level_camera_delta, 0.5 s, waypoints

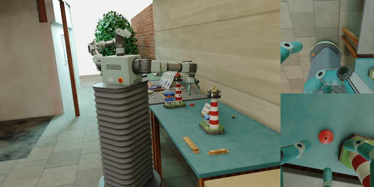R 438 520 2058, -1 100 0, -99 -1 11, 64, tips 0 -40 146, 34 20 146, -34 20 146. L -219 256 2384, 0 100 0, 79 1 61, 77, tips 0 -27 105, 49 -28 147, -49 -28 146. Base. Camera 643, -2 23 97, 100 7 0

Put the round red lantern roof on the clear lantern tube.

R500558510500492499501t500500500i500500500m500499500 L500500500500500500499t500500498i500500500m500500500 B500500500
